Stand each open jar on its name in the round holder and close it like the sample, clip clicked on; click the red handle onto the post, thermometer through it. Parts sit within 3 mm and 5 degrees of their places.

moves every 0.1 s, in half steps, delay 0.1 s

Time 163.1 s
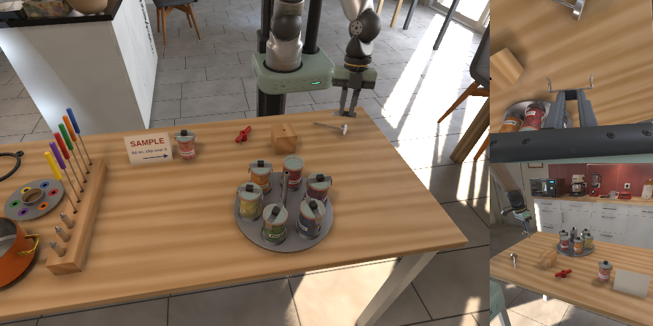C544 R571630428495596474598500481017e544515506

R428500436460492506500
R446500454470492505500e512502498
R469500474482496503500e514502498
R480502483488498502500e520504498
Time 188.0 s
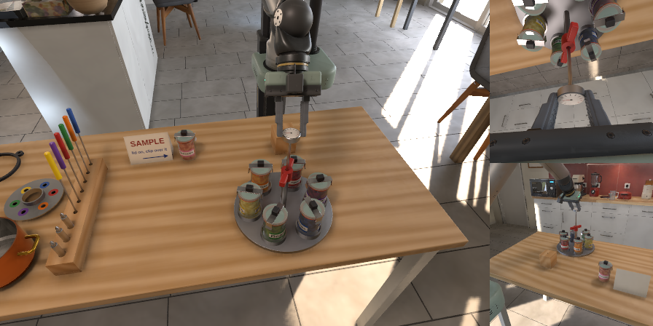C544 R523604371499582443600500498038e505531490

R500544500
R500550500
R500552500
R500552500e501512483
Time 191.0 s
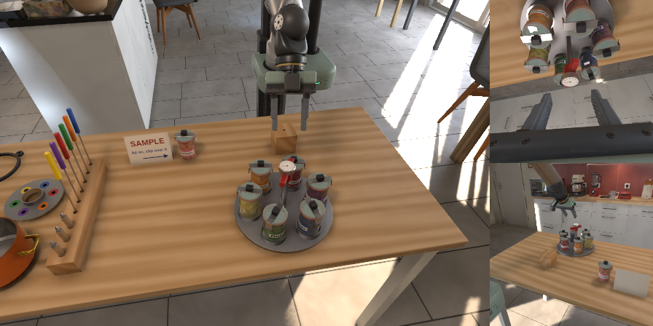C544 R525610388498582442600500497056e510522501

R503502537
R503502522
R501502510
R501502504
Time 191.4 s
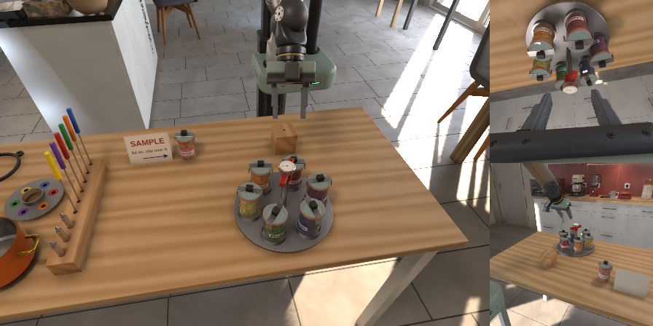C544 R526610396498582442600500497056e512518508

R501500502
hold
hold
hold
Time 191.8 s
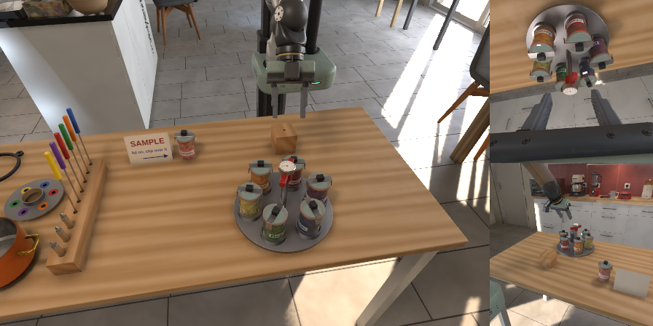C544 R526610397498582442600500497056e512518509

hold
hold
hold
hold
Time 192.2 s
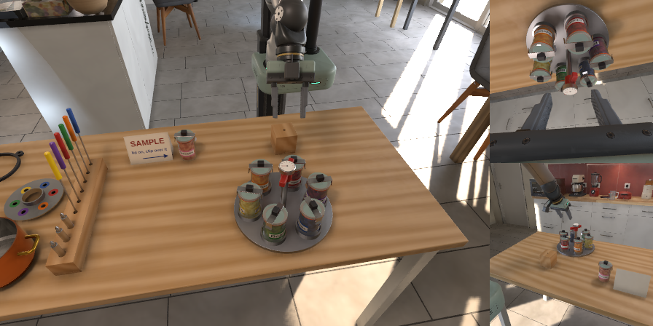C544 R526610397498582442600500497056e512518509

hold
hold
hold
hold
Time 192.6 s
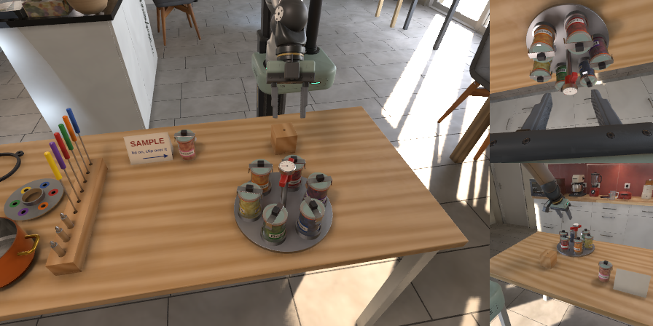C544 R526610397498582442600500497056e512518509

done
